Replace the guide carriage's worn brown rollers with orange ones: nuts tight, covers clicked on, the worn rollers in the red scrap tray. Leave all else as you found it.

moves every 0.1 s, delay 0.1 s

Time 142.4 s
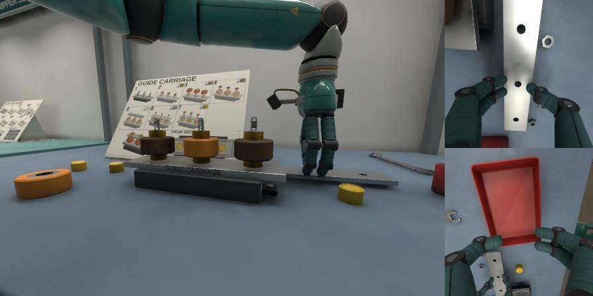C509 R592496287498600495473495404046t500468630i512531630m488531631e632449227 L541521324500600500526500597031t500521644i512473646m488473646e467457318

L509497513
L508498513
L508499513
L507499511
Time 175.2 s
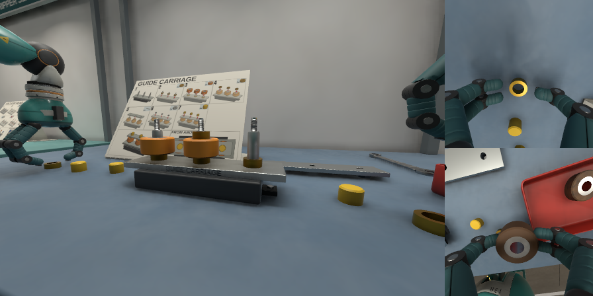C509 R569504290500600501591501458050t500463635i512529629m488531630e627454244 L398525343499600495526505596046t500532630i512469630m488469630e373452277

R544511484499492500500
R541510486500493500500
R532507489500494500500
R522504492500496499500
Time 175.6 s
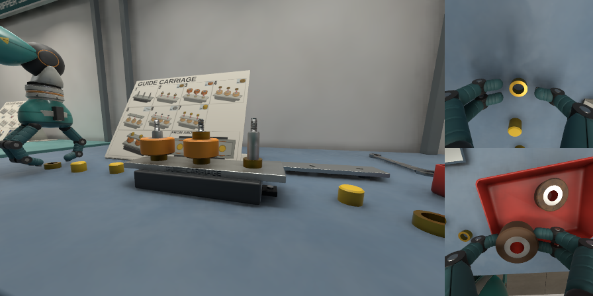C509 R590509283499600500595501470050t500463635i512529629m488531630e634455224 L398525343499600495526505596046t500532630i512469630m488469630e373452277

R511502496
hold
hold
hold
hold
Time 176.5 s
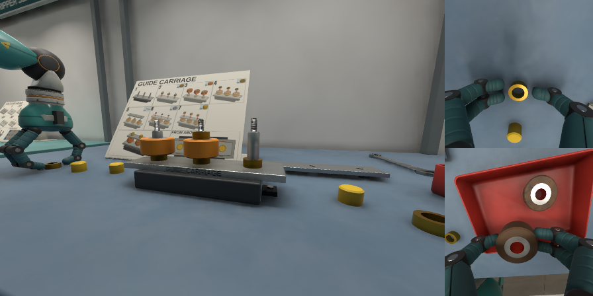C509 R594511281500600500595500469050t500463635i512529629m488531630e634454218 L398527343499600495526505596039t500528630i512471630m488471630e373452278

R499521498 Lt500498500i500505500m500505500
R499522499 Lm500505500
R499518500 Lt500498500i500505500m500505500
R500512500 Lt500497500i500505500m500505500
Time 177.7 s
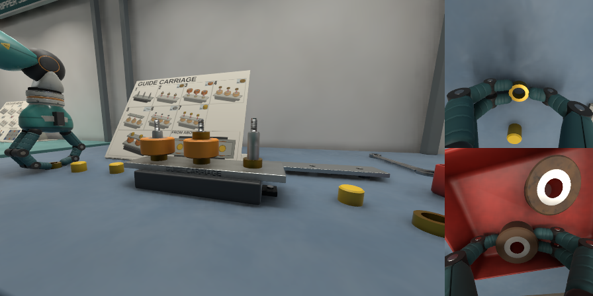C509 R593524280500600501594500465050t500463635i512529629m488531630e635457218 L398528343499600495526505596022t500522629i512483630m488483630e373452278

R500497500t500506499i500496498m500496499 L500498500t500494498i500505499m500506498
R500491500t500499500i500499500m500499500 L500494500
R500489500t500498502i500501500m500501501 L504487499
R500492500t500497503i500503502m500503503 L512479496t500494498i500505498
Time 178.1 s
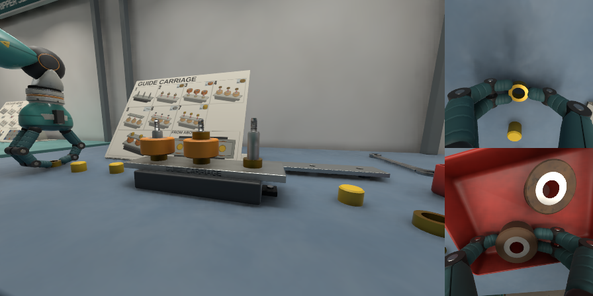C509 R593522280500600501594500465051t500462635i512529628m488531630e635457218 L398527343499600495526505596020t500521629i512483630m488483630e373452278

R500493500t500496506i500504505m500504505 L523474493
R500491500t500494507i500510513m500509512 L533474490m500506497
R500485500t500490508i500516516m500514514 L540478488t500493497i500506497
R500478500t500493505 L543481487
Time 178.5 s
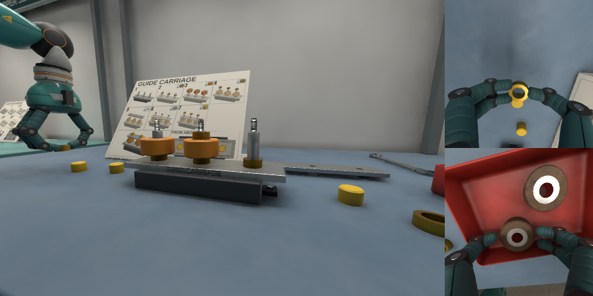C509 R593518280500600501594500465061t500457641i512534634m488536636e635456218 L407517341499600495526505597020t500521629i512483631m488483631e373451277

R504471503t500497502i500508506 L544482486m500507497
R511463508t500498500 L544483486
R520467515499500500500t500501500e498493506 L543483487e512498517
R530481524 L543483487
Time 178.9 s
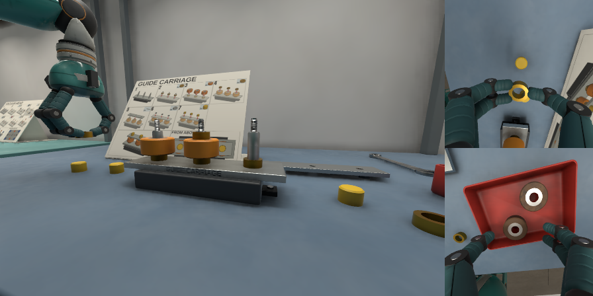C509 R596503283500600501594500465081t500450646i512548646m488548647e634453218 L429508334499600496526505597020t500521629i512483630m488483631e376451282

R537495529t500502499 L544483487t500492497
R539505530 L544484487i500507497
R539510530 L544484487
R539512530 L544484487
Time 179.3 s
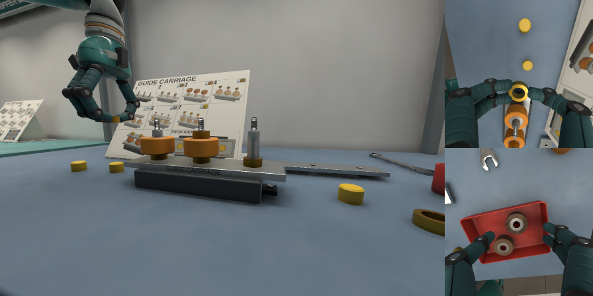C509 R610501293499600500594501465080t500451645i512548646m488548647e634454223 L445501329498600496526505597020t500521629i512483630m488483631e383450292

R539513530 L544487487
R539513530 L542491487e528495523
R539514530 L534498490e525495518
R538513530 L521506493
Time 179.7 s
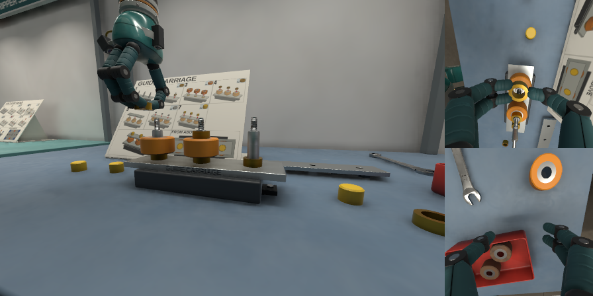C509 R629507308499600500594501465079t500451645i512548646m488548647e633458232 L466495323498600496526505597020t500521629i512483631m488483631e395448303

R537513530 L510508497
R536512529 L503505499
R530510524 L501501500
R522507518
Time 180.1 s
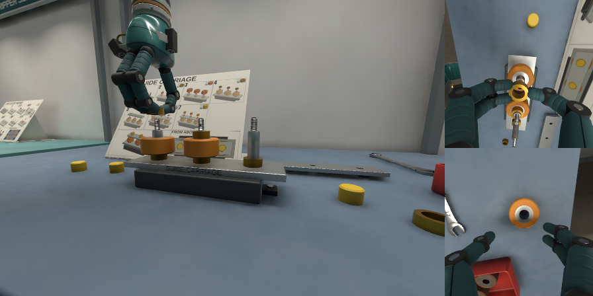C509 R645512320499600500593501464079t500451645i512548646m488548647e628463246 L471498321498600495526505597020t500521629i512483631m488483631e399448306

R514504511
R506502505500500499500
hold
hold
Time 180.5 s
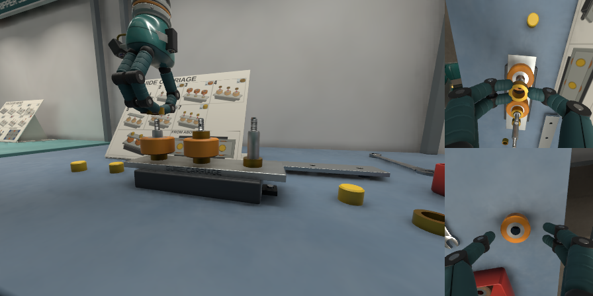C509 R650514324499600500594501465079t500451645i512548646m488548647e623464255 L471498321499600495526505596020t500521629i512483631m488483631e399448306

R498502501 L500502501
R496505502 L500504501
R496509502 L500507500
R498511501 L500510500
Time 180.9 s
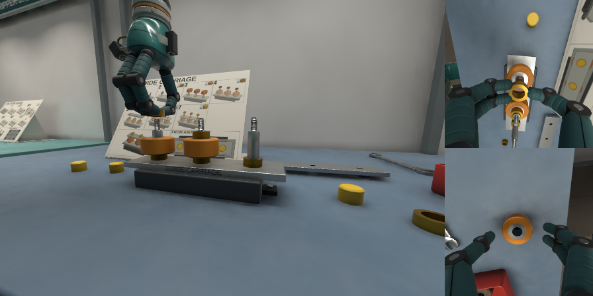C509 R649515324500600500593500464079t500451645i512548646m488548647e623465255 L471498322499600495526505597020t500521629i512483631m488483631e399449306

R500510500 L500511500
R500507500 L500509500
R500504500 L500505500
L500502500
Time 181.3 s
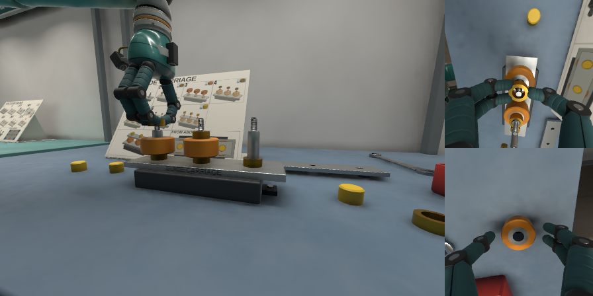C509 R649519324500600500593500464079t500451645i512548646m488548647e624467254 L471503322499600495526505596020t500521629i512483631m488483631e399450307

hold
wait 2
L500501500
L501502500
L501503500
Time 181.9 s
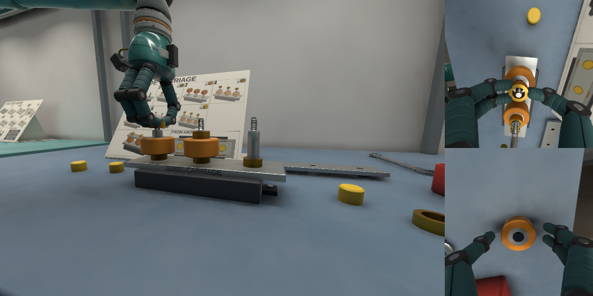C509 R649519324500600500593500464079t500451645i512548646m488548647e624467254 L471504322499600495526505597020t500521629i512483631m488483631e399451307

L500505500
L499506500
L499505500
L500505500t500493497i500507496m500508496
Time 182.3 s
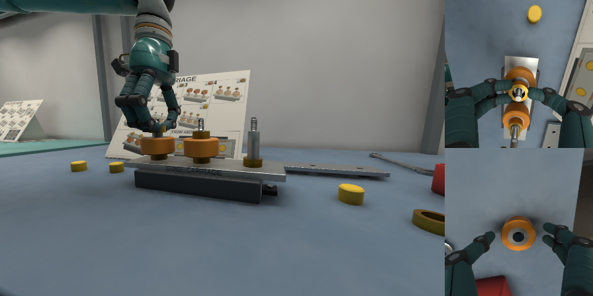C509 R649519324500600500593500464079t500451645i512548646m488548647e624467254 L471506322499600495526505596020t500521629i512483631m488483631e399451307

L501506500
L501505500
L500502500
hold
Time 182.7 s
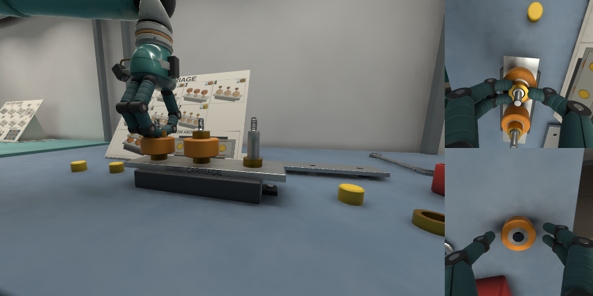C509 R649519324500600500593500464079t500451645i512548646m488548647e624467254 L471508322499600495526505596020t500521629i512484630m488483631e399452307

hold
R500505500t500504500i500495498m500496500 L500501500t500496499i500504498m500504498
R500510500 Lt500499500i500501500m500501500
R500510501t500504499i500494496m500496499 Lt500501500i500499500m500499500
R500506501t500503498i500494493m500496496 L500500500t500503500i500497500m500497500
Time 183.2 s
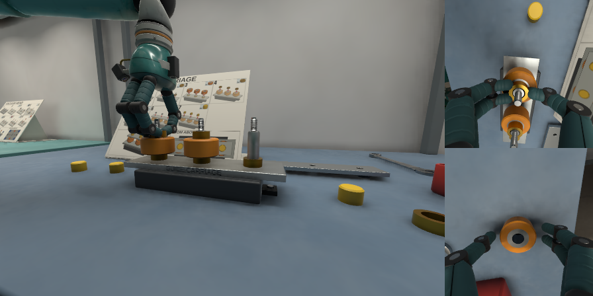C509 R649521324500600500593500464074t500454645i512544645m488546647e624468254 L471508322499600495526505597020t500521629i512483630m488483631e399452307

R500503500t500504495i500495493m500495494 L500494500t500504500i500496500m500496500
R500503500t500505493i500495493m500495493 L498486501t500507500i500491500m500491500
R500503500t500505493i500496493m500496493 L487477503501500500500t500510501i500488500m500488500
R500503500t500504494i500495493m500496493 L475471506503500499500t500508501
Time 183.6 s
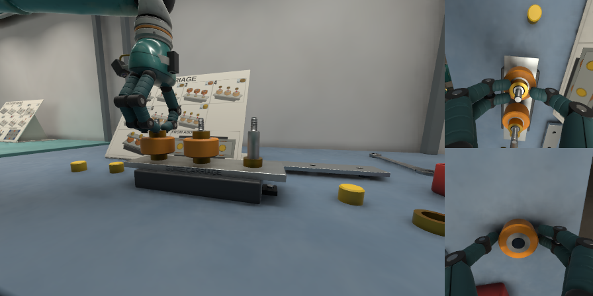C509 R649523325500600500593500464064t500458642i512537639m488540643e624469254 L471506322499600495526505596027t500524630i512480630m488480631e399451307

R499503500t500503496i500496495m500496493 L468471509503500499500t500504501
R499503500t500502498i500495497m500495493 L467475509502500500500
R500503500t500497504i500501500m500495495 L473481507
Rt500498504i500499500m500500501 L481487506501500500500t500500499
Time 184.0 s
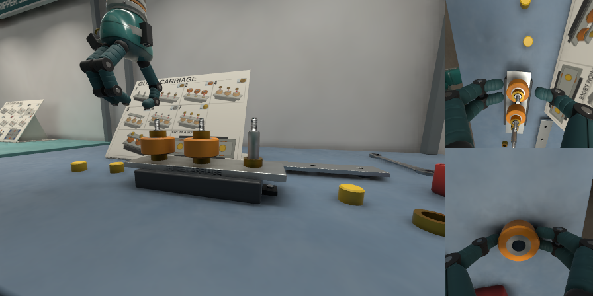C509 R649525325500600500593500464053t500463635i512532631m488534633e624469254 L458493325500600499526501597046t500532630i512470631m488469631e390448299

R500501500t500505501i500498500m500499502 L491494503
R500503500t500510498i500494498m500496501 Lt500500499
Rt500513496i500493497m500492498
Rt500511497i500493498
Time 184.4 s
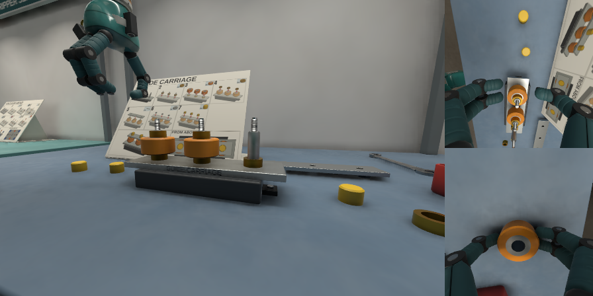C509 R648525325500600500593501464052t500463637i512531631m488533633e624469254 L453489327500600500526500597046t500532630i512469631m488469631e387448295

Rt500511495i500492498m500491495 L500500500
hold
R501499499t500511495
R501495499
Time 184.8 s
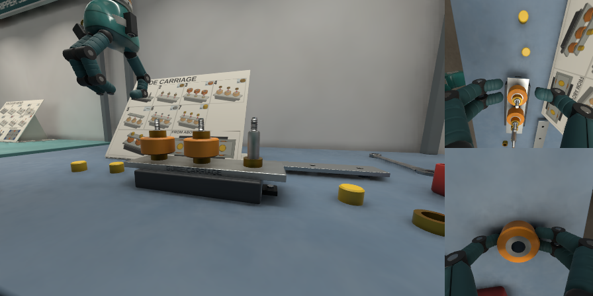C509 R648525325500600500593500464050t500464635i512530630m488532632e624469254 L453489327500600500526500597046t500532629i512469631m488469631e387448295

R493489499500502500500
R478483498500505500500
R464481496500507500500e507486486
R454482495500506500500
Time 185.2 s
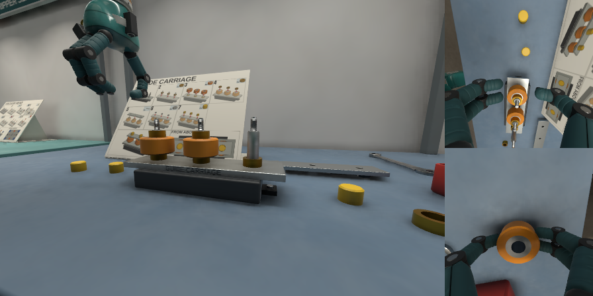C509 R644521324500600500592500461050t500464634i512530630m488532631e625467252 L453489327500600500526500597046t500532629i512469631m488469631e387448295

R449484494500505500500
R448487494500505501500
R448487495500506501500
R447486495500506500500
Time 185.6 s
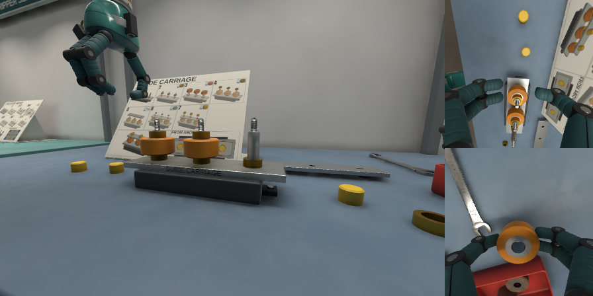C509 R626515322501600500589500454050t500464634i512530630m488532631e627463247 L453490327500600500526500597046t500532629i512469631m488469631e387448295

R447486494500506500500
R447487494500507501500
R448487494499507501500m500493498
R448488494499506501500e490492516
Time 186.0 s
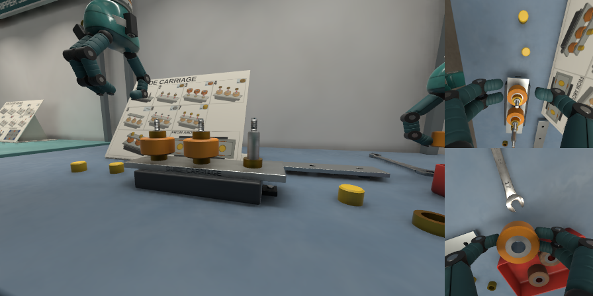C509 R603509320501600501584500446050t500464634i512530630m488532631e626461250 L453490327500600500526500597046t500532629i512469631m488469631e387448295

R448488495500506501500
R447487495500506500500
R447486495500506500500
R448487494500507500500
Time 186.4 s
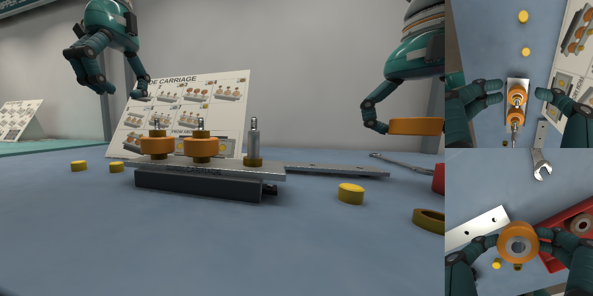C509 R580504317500600500579500438050t500464634i512530630m488532631e620458257 L453489327500600500526500597046t500532629i512469631m488469631e387448296

R448487494500507501500
R448487494500506501500
R448487494500506500500
R447487495500506500500e468487523
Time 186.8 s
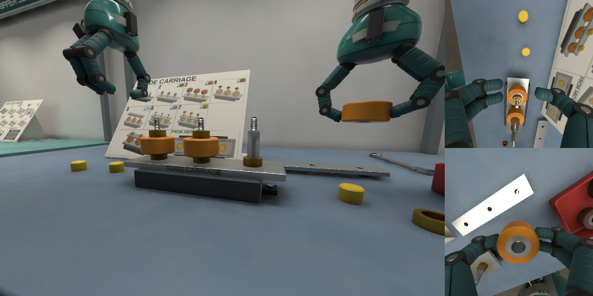C509 R557498315500600500572500431050t500464634i512530630m488532631e610455268 L453489327500600500526500597046t500532629i512469631m488469631e387448296

R448488495500506500500e466486521
R448488495500506501500e464488520
R449492494500506501500e462491519
R449493494500506500500
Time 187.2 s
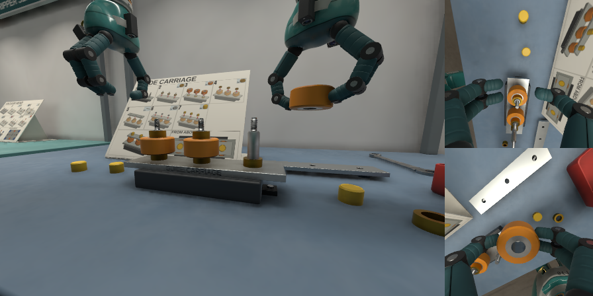C509 R531493312500600500565500424050t500464634i512530630m488532631e595450278 L453490327500600500526500597046t500532629i512469631m488469631e387448296

R458501495500506500500
R473508498500506501500
R487510499500504501500
hold
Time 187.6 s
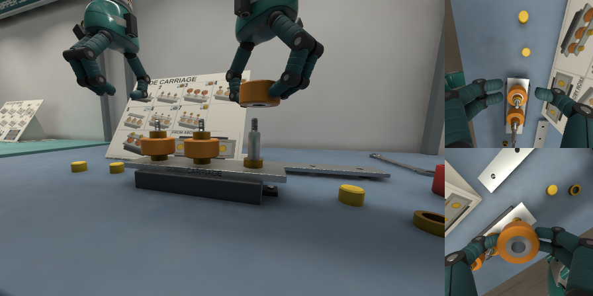C509 R514492310500600500558500419050t500464634i512530630m488532631e582448283 L453490327500600500526500597046t500532629i512469631m488469631e387448295

hold
R500499500
hold
hold
R501502500501501497500
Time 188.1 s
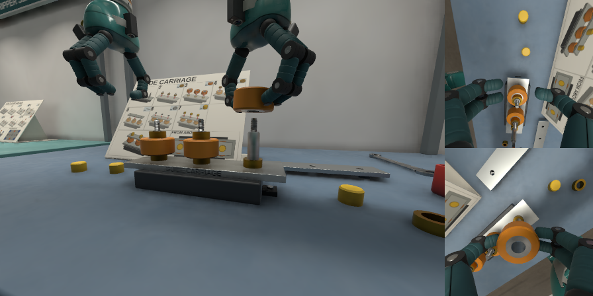C509 R512495310500600500556500417050t500464634i512530630m488532631e581449284 L453490327500600500526500597046t500532629i512469631m488469631e387448295

R503504501502501495500
R502507501
R500510500
R500511499
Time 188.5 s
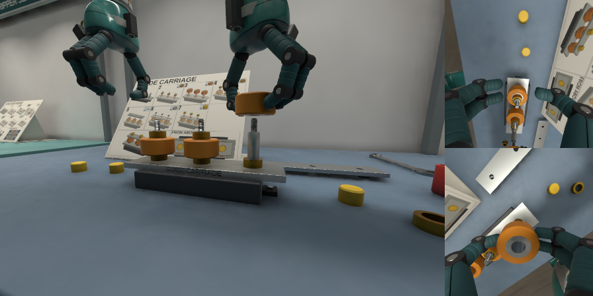C509 R512496310504600502556499417050t500464634i512530630m488532631e580449284 L453490327500600500526500597046t500532629i512469631m488469631e387448295

R500509499
R500505500
hold
hold
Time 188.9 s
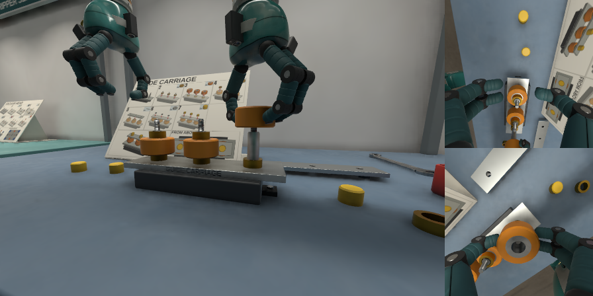C509 R512501310504600502556499417050t500464634i512530630m488532631e580451285 L453490327500600500526500597046t500532629i512469631m488469631e387448295

Rt500512496m500494499
hold
R500500500
R500501500
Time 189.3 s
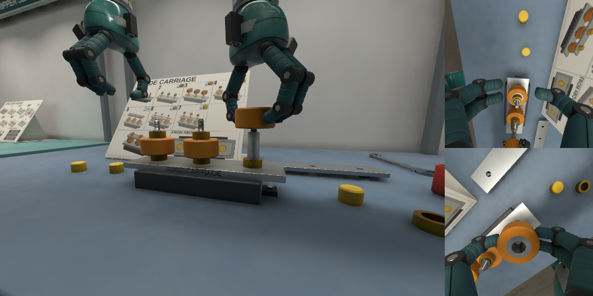C509 R512501310504600502556499417050t500464634i512530630m488532632e580451285 L453490327500600500526500597046t500532629i512469631m488469631e387448295

R500503500
R500504500
R500505500
R500505500
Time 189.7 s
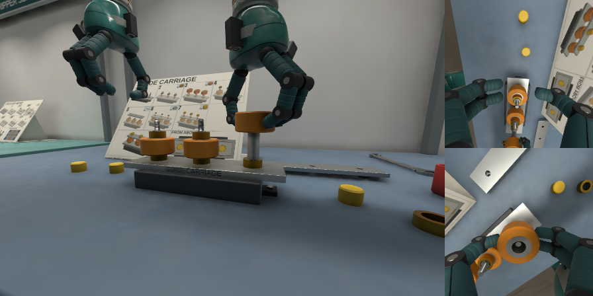C509 R512502310504600502556499417050t500464634i512531630m488533632e580451285 L453490327500600500526500597046t500532629i512469631m488469631e387448295

R500505500
R501505500
R501505500
R500505500
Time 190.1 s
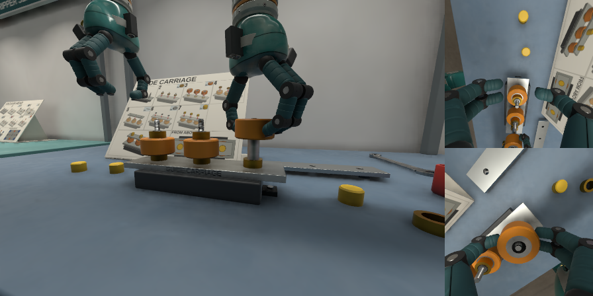C509 R512505310504600502556499417050t500464634i512531630m488533632e580453285 L453490327500600500526500597046t500532629i512469631m488469631e387448295

R500506500
R501506500
R501505500
R501505500
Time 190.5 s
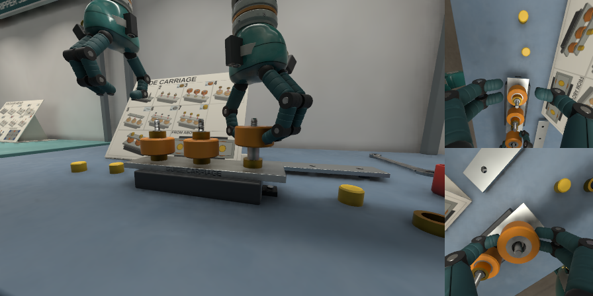C509 R512507310504600502556499417050t500464634i512531630m488533632e581454285 L453490327500600500526500597046t500532629i512469631m488469631e387448295

R500505500
R500505500
R501505500
R501505500
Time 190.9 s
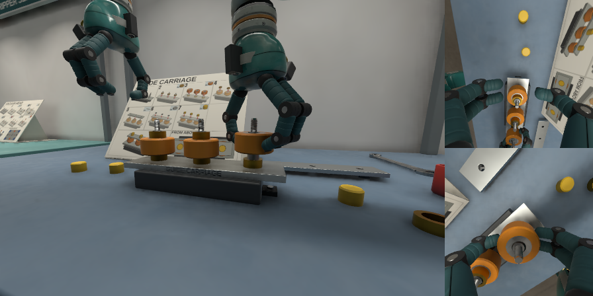C509 R512510310504600502556499417050t500464634i512531630m488533632e581455286 L453490327500600500526500597046t500532629i512469631m488469631e387448295

R501505500
R500504500
R500502500
hold
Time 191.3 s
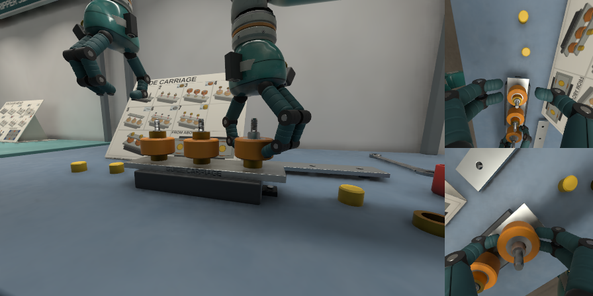C509 R512512310504600502556499417050t500464634i512531630m488533632e581457286 L453490327500600500526500597046t500532629i512469631m488469631e387448295

hold
R501495500t500508498i500494499m500494499
R500491500t500503500i500498500m500498500
R500493500t500499501i500501500m500501501
R500496500t500498502i500502501m500502503
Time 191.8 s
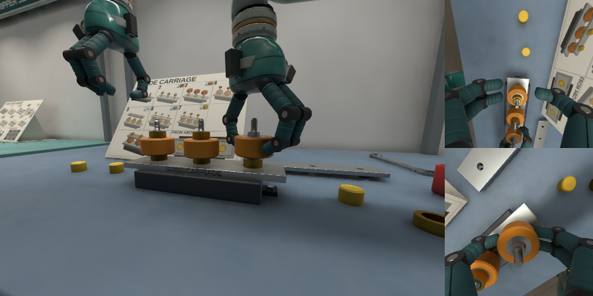C509 R512511310504600502556499417051t500464634i512531631m488533632e581456286 L453490327500600500526500597046t500532629i512469631m488469631e387448295

R500495500t500497504i500503503m500503505
R500491500t500497505i500504505m500501505
R500487500t500494507i500508511m500506508
R502483500500499499500t500498503
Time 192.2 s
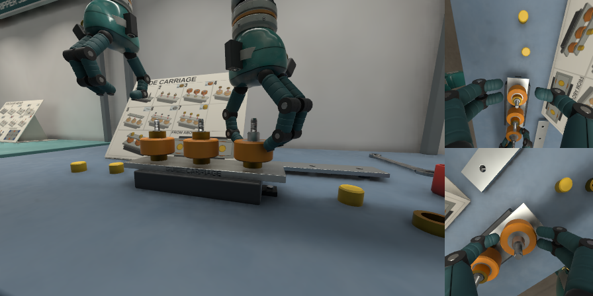C509 R512507310504600502556499417058t500460638i512534634m488536637e581455285 L453490327500600500526500597046t500532629i512469631m488469631e387448295

R511478501499493499500
R522475503498488500500t500500499
R534488504498488501500t500501499
R542505505499489500500
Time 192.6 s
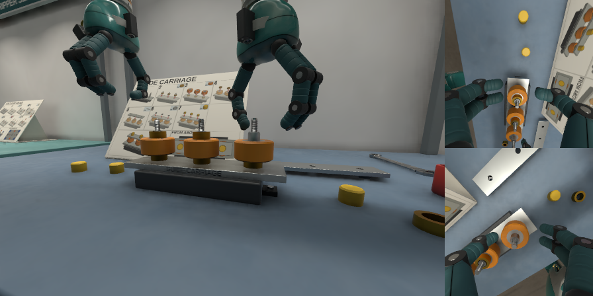C509 R517498311505600501563498423066t500458642i512541643m488541643e584451283 L453490327500600500526500597046t500532629i512469631m488469631e387448295

R545515501499490500500t500501500
R543518495498490500500e537509482
R539520485498489500500
R534520475498489500500
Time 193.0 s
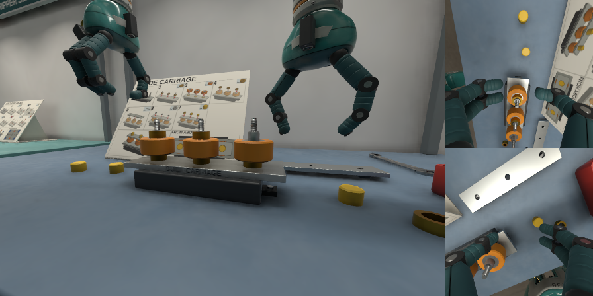C509 R536503311504600500575497434066t500458641i512541643m488541643e599454276 L453490327500600500526500597046t500532629i512469631m488469631e387448295

R528519467499490500500
R522518463499491500500
R518518463499492500500
R515519467498493499500
